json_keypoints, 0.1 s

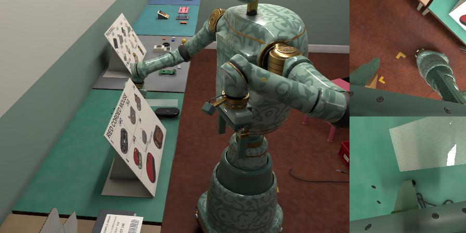R 472 -361 14, 23 -10 -97, -92 31 -25, 0. L 339 441 327, 0 0 -100, 0 -100 0, 110. Base. Camera 724 1137 903, -26 -81 -53, -95 31 -1
{"right": {"points": [443.9, -349.4, 130.1, 481.2, -364.5, 16.7, 462.9, -358.4, 11.6]}, "left": {"points": [338.9, 441.6, 446.6, 339.2, 376.4, 326.7, 339.0, 506.4, 326.6]}, "base": [0.0, 0.0, 0.000]}

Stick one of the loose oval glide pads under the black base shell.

{"right": {"points": [430.1, -343.6, 127.0, 466.0, -359.5, 13.2, 447.8, -352.8, 8.3]}, "left": {"points": [338.5, 441.4, 446.9, 338.8, 376.2, 327.0, 338.6, 506.2, 326.8]}, "base": [0.1, 0.0, 0.000]}
